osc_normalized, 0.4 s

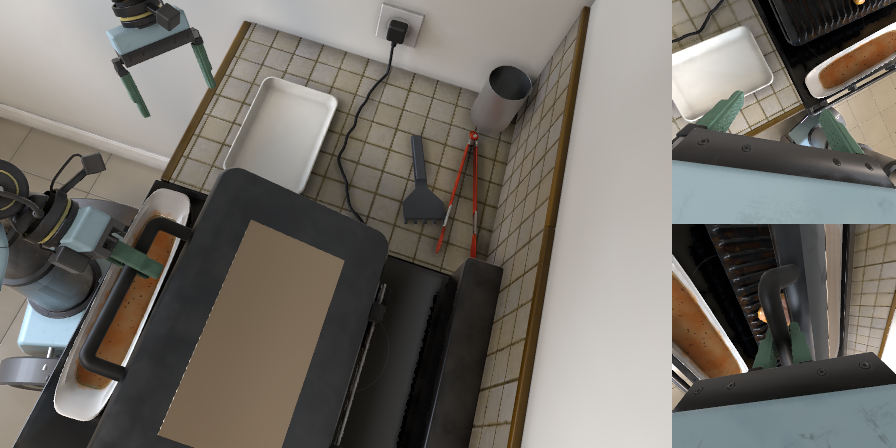R 436 -173 189, 70 -18 -69, 67 -19 72, 18. L 423 130 172, 30 -43 -85, -81 -59 1, 106. Camera 646 -389 883, 6 40 -92, 100 4 8

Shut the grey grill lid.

[-0.041, 0.009, -0.148, 0.016, 0.037, -0.001, 0.98, 0.000, 0.000, 0.000, 0.000, 0.000, 0.000, -0.92]
